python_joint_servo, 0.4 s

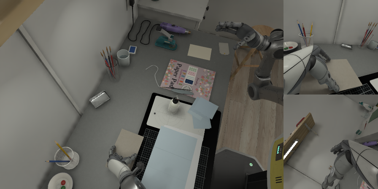R joints 6 31 60 140 -111 71 -93, 436 -398 373, 75 65 13, 66 -75 3, 104, tips 9 -10 133, 25 112 135, 7 113 135, -11 113 131. L joints 36 39 -19 87 -117 56 -139, 708 133 62, 3 -68 -73, -100 -6 1, 62, tips 10 4 135, 16 -100 136, 7 -49 67, -11 -47 61. Torso joints 580. Camera 556 290 964, 17 -45 -88, -94 -35 0
right.servo_j([0.113, 0.535, 1.049, 2.438, -1.946, 1.231, -1.627])
right.gripper.move(0.104)
right.move_thumb(0.009, -0.010, 0.133)
right.move_index(0.025, 0.112, 0.135)
right.move_middle(0.007, 0.113, 0.135)
right.move_ring(-0.011, 0.113, 0.131)
left.servo_j([0.634, 0.676, -0.327, 1.517, -2.048, 0.986, -2.420])
left.gripper.move(0.062)
left.move_thumb(0.010, 0.004, 0.135)
left.move_index(0.016, -0.100, 0.136)
left.move_middle(0.007, -0.049, 0.067)
left.move_ring(-0.011, -0.047, 0.061)
torso.move(0.580)

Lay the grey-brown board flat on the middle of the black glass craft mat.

right.servo_j([0.113, 0.535, 1.049, 2.438, -1.947, 1.231, -1.626])
left.servo_j([0.509, 0.704, -0.334, 1.880, -2.194, 1.075, -2.152])
left.gripper.move(0.047)
left.move_thumb(0.009, -0.010, 0.137)
left.move_index(0.017, -0.086, 0.137)
left.move_middle(0.007, -0.049, 0.068)
left.move_ring(-0.011, -0.046, 0.061)
